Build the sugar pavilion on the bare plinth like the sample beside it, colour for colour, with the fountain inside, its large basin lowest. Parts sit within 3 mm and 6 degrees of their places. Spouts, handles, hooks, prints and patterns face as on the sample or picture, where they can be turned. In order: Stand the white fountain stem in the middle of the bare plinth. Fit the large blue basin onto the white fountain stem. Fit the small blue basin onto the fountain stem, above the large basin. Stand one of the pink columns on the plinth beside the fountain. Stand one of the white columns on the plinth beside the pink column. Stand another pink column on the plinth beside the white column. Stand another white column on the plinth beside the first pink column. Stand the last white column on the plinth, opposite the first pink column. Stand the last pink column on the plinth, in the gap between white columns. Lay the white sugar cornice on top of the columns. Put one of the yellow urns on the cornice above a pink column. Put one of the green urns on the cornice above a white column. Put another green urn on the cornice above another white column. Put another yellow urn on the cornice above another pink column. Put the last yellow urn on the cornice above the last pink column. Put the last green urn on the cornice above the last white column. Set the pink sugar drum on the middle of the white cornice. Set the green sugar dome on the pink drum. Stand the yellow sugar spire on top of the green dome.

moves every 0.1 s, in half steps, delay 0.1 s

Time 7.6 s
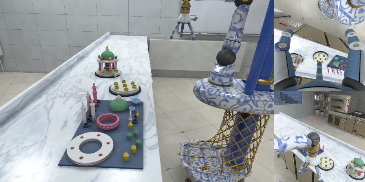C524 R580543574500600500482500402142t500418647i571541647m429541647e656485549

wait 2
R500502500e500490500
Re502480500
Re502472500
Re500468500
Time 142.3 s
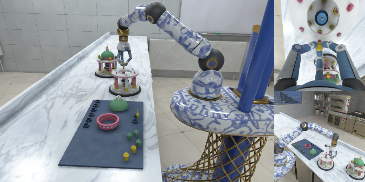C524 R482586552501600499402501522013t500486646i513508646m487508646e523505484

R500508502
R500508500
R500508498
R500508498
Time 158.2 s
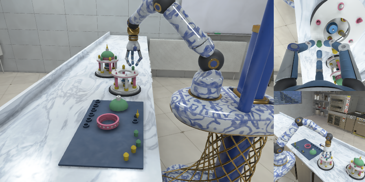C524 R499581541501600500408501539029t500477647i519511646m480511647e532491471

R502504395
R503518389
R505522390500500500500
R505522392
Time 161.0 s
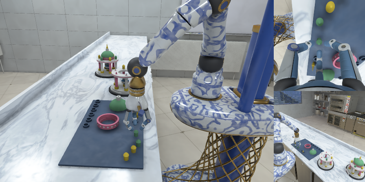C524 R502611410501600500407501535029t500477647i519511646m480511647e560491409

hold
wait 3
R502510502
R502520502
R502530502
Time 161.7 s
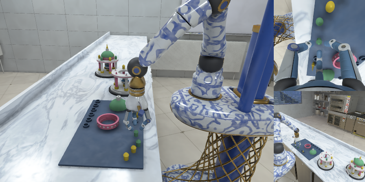C524 R502613411501600500407501536029t500477647i519511646m480511647e559492409

R502536500498502500500
R500530502
R500518500
R500508500
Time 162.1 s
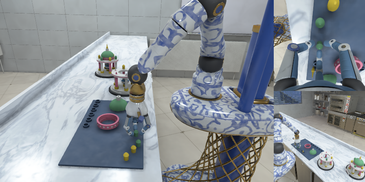C524 R502619411501600500407501536029t500477647i519511646m480511647e555495408

hold
hold
Rt500503500i498499500m503499500
Rt500505500i497498500m505497500
Rt500505500i497498500
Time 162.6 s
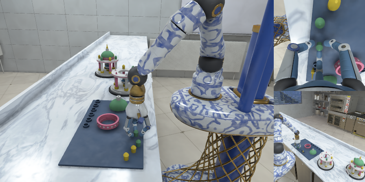C524 R502620411501600499407501536027t500479647i518511646m482511647e555495408

Rt500505500i496498500m505497500
Rt500505500i496498500m505497500
Rt500505500i496498500m505497500
Rt500505500i496498501m501499500
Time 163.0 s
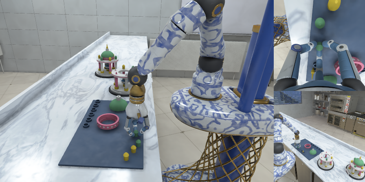C524 R502620411501600499407501536015t500485647i514509646m487508647e555495408

Rt500503499i498498499m504498498
Rt500504497i495496496m507496495
Ri496497496m507496496
Rt500503498i496498498m505497498
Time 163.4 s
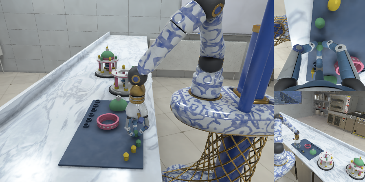C524 R502620411501600499407501536013t500486647i514508646m488507646e555495408

Rm504497499
Rm504497498
R500498500
R500486500
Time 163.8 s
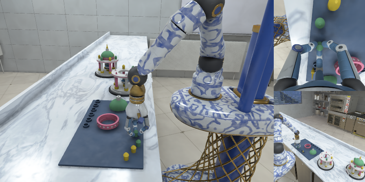C524 R502620411501600499407501536013t500486646i514508646m488507647e555495408

R500470502
R498446514
R494428529
R486428557e519464539
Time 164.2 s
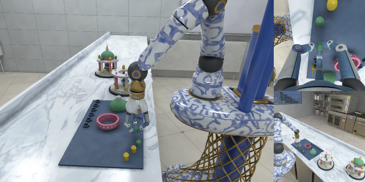C524 R502612413500600499407501536013t500486646i514508646m488507647e560489412

R479440582e502472543
R474458599t500504498i495498497m506496497e486480544
R473472605e474488541
R473480607
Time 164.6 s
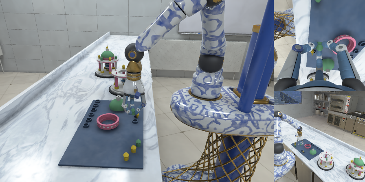C524 R497600430501600499407501536013t500486646i513508646m488507647e558484422

R473480607
R473480607t500503499i497498499m504497498
R473480607
R471480607
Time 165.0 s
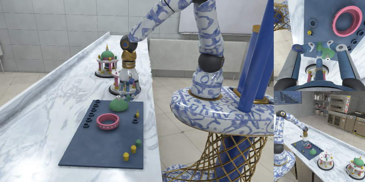C524 R492596453501600499407501536013t500486646i514508646m488507647e551483431

R471480609e459510533
R473480607e459514533
R473480605
R473480607
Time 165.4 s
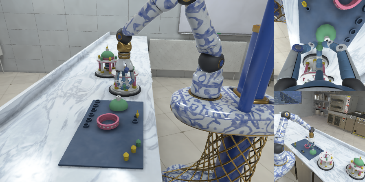C524 R486592476501600499407501536014t500486647i514508646m488507647e542486439

R473478607
R473478607
R473478607
R471480607e454532552
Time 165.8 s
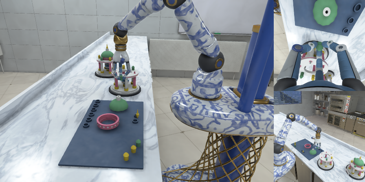C524 R480587499501600499407501536014t500486647i514508646m488507647e533490451

R471480607i496498498m506497497
R473480607t500504498i495497498
R473480607
R474482601
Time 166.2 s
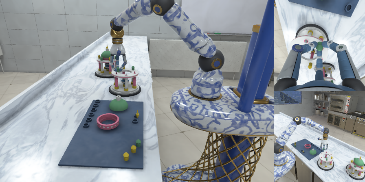C524 R475583522501600499407501536013t500486646i514508646m488507647e524498465

R475488592m506496497
R482504574
R487524549
R493528523
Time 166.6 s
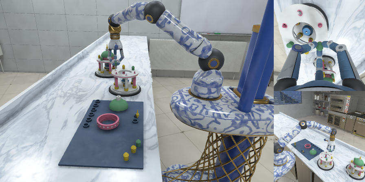C524 R470582540501600498407501536013t500486646i514508646m488507647e520507478

R499522508t500503499i497499499m504497498
R500512500
hold
hold
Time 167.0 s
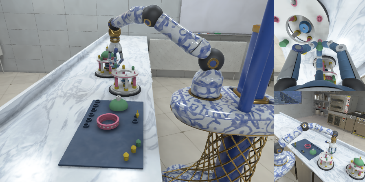C524 R470586542500600499407501536014t500486647i514508646m488507647e519508479

hold
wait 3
Ri496498498
R500500500502500500500e495504491
R500502500504500501500
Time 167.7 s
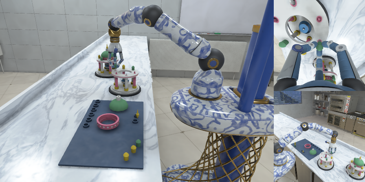C524 R470586542500600499407500536013t500486647i514508646m488507647e519508478

R500502500506500499500m505497497
R500502500
R500506500
R500508500
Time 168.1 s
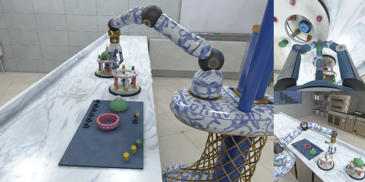C524 R470587542501600502407500536013t500486647i514508646m488507646e518509477

R500508500
R500508500
R500508500
R500508500
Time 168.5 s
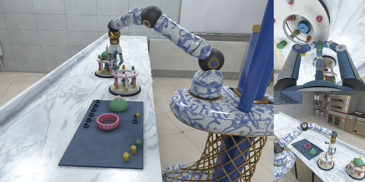C524 R470589542501600502407500536013t500486647i514508646m488507646e518509477

R500508500
R500508500
R502506500
hold
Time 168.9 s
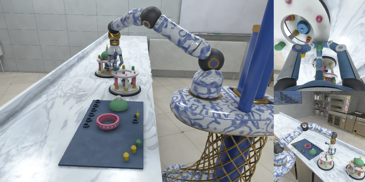C524 R470591542501600502407500536013t500486647i514508646m488507646e518510477

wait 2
Rt500502499i498499499m502498499
Rt500501500i499500500m501500500
Rt500499500i501500500m499500500
Rt500498500i502501500m499501500
Rt500497500i502501500m498501500
Rt500497500i503502500m497501500
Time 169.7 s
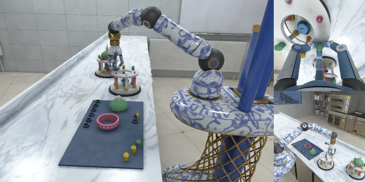C524 R470591542501600502407500536017t500484647i515509646m486508647e518510477

Rt500494500i505503500m494503500
Ri503502500
hold
hold
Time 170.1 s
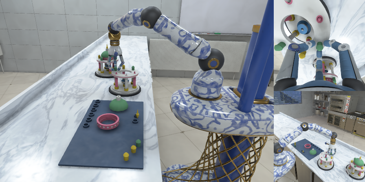C524 R470591542501600502407500536028t500478647i519511646m481511647e518510477

R500494500
R500482500
R501462492
R503440476
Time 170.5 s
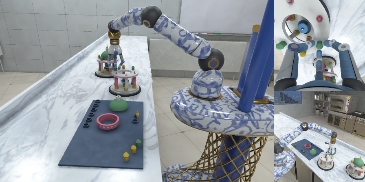C524 R470587541501600502407500536029t500478647i519511646m480511647e519508476

R507444450
R513470421
R516496401500498500500
R517510393e527462421
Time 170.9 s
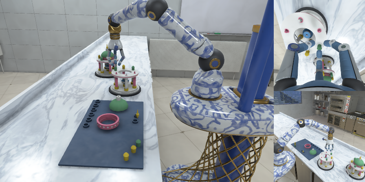C524 R472580526500600503407499536029t500478647i519511646m480511647e524498465

R517516393498500500500e526470425
R517518393
R517518393
R517518393
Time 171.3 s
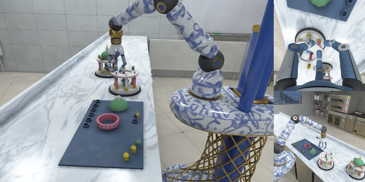C524 R475584503500600502407499536029t500478647i519511646m480511647e531491450

R514518395498498498500
R514518395e533486448
R517518393e533490448
R515516393e535490452
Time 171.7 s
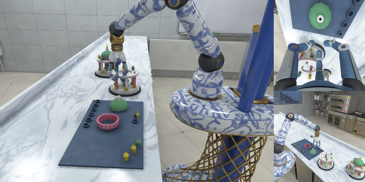C524 R478588481500600502406500535029t500478647i519511646m480511647e539488439

R516516395498500500500e532492456
R516518395
R515518393498498500500
R515518393
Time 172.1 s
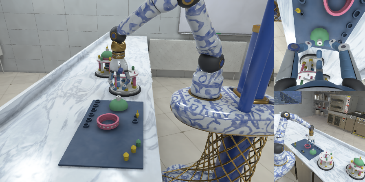C524 R482591458500600502406500535029t500478647i519511646m480511647e546487429

R517518393
R516518395e526506457
R515518393e524510455
R515518393e524512457
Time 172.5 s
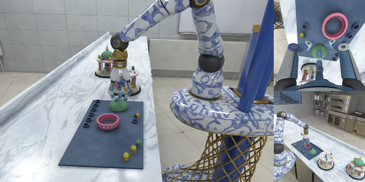C524 R485595436500600502406500534029t500478647i519511646m480511647e552488420

R515518393498498500500e524514459
R516516395e522516461
R516516395e522518461
R516518395498500502500e520522458
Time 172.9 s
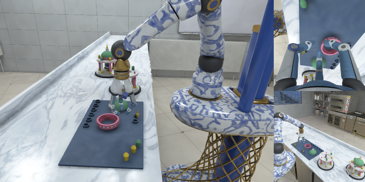C524 R488599413501600501406500534029t500478647i519511646m480511647e556492411

R516518395e518524458
R514518395e516528460
R514518397498498500500e513532461
R515518403e511532463
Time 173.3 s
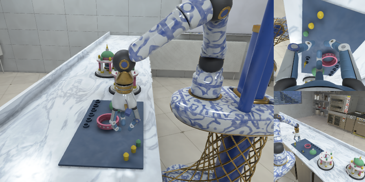C524 R491603391500600501406500533029t500478647i519511646m480511647e560498402

R513522421e506530469
R508532445e499528476
R504536468e494524483
R502528486e495516489
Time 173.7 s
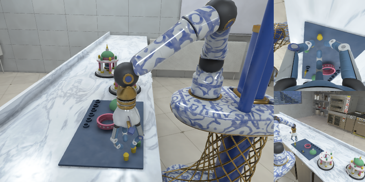C524 R493609378500600501406500533029t500478647i519511646m480511647e560504396

R500516498e497508495
R500506500498500500500
hold
hold
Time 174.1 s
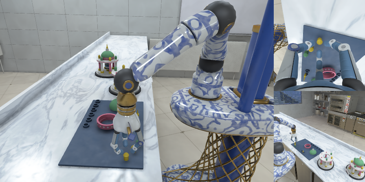C524 R493612377501600500406501533029t500478647i519511646m480511647e560505396

R500498502
hold
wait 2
R500510500
R498520502
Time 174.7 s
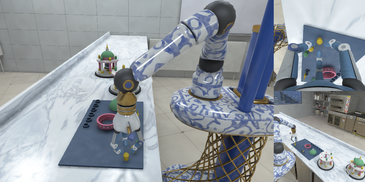C524 R493612377501600500406501533029t500478647i519511646m480511647e560505396

R498530502
R500536502
R500530500
R500520500
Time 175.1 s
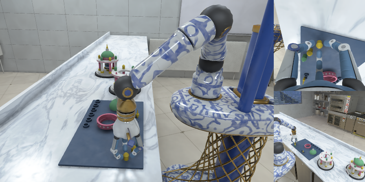C524 R493619377501600500406501533029t500478647i519511646m480511647e557509394

hold
hold
hold
Rt500505500i497498500m505497500
R500500500
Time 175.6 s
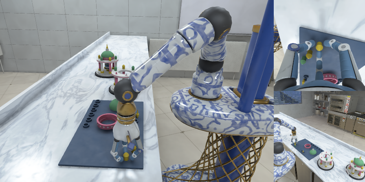C524 R493620377501600500406501533027t500479647i519511646m481511647e557509394

Rt500505500i496498501m505497500
Rt500505500i496498501m505497500
Rt500505500i496497500m505497500
Rt500505500i495497500m505497500
